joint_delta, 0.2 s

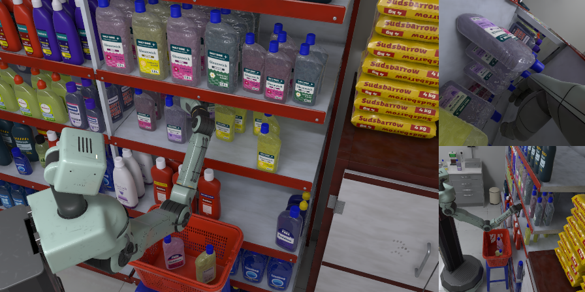R joints -37 50 85 45 -57 -118, 677 597 1276, 81 59 -5, -59 81 0, 52, tips 20 21 148, 27 92 150, 6 92 150, -16 92 146. Torso joints 609. Base. Camera -6 -753 2247, 38 67 -64, 87 -50 0

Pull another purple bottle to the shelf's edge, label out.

R495533424517534464500t500500500m500500500r500500500 B500500500
